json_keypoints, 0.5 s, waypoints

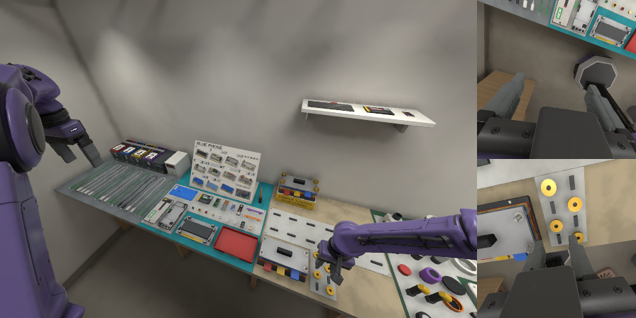R 425 -244 103, 0 1 -100, -14 -99 -1, 37. L 416 569 468, 0 0 -100, 0 -100 0, 94. Base. Camera 135 19 766, 78 17 -60, 21 -98 0
{"right": {"points": [425.3, -244.4, 222.6, 429.4, -215.2, 102.8, 421.5, -272.0, 102.4]}, "left": {"points": [416.0, 568.7, 587.9, 415.9, 511.7, 467.9, 415.9, 625.7, 467.9]}, "base": [0.0, 0.0, 0.000]}

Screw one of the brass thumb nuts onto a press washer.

{"right": {"points": [426.2, -243.2, 135.3, 430.1, -215.3, 15.2, 422.1, -272.1, 15.4]}, "left": {"points": [415.6, 568.5, 588.2, 415.7, 511.5, 468.2, 415.7, 625.5, 468.2]}, "base": [0.1, 0.0, 0.000]}
